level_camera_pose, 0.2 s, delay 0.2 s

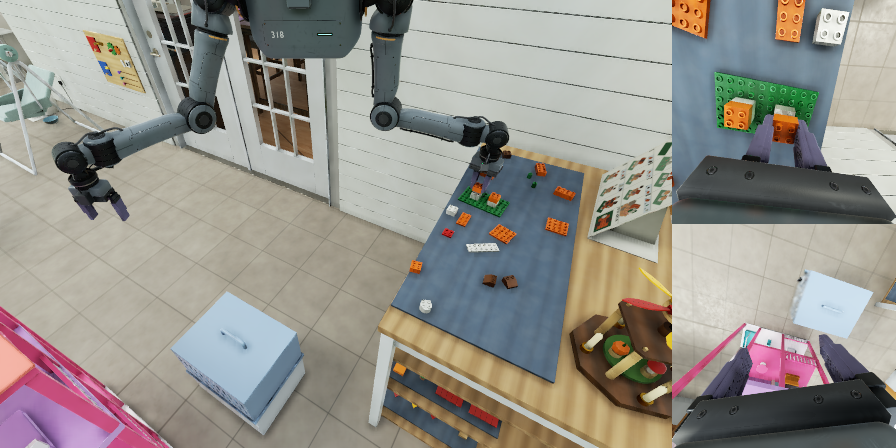R -725 691 769, 0 100 0, 100 0 -8, 94. L 504 770 977, 0 100 0, -77 0 63, 31. Base. Camera 1698, -2 70 72, 100 2 0
R319673442500600500600500492094 L626692494500600500423500563031 B500500500

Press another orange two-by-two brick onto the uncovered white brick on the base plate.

L626695494500600500423500563000
